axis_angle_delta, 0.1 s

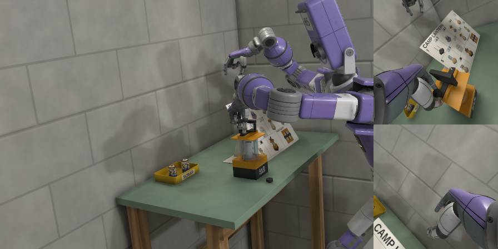R 465 -394 381, 32 -11 -94, 89 -30 34, 28, tips 16 17 124, 15 77 126, 6 44 74, -10 40 66. L 467 -79 200, 0 0 -100, -31 95 0, 10, tips 16 -29 124, 15 -64 125, 7 -44 66, -10 -41 58. Base. Camera 588 1597 643, 5 -97 -23, -99 -3 -11

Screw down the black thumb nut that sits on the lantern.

right position: 0.0 0.0 0.0; gripper: 2.8; thumb: 0.0 0.0 0.0; index: 0.0 0.0 0.0; middle: 0.0 0.0 0.0; ring: 0.0 0.0 0.0
left position: 0.1 0.0 -0.1; rotation: -0.06 -0.01 -1.00 5.8; gripper: 0.8; middle: 0.0 0.0 0.1; ring: 0.0 0.1 0.1
base: 0.0 0.0 0.0
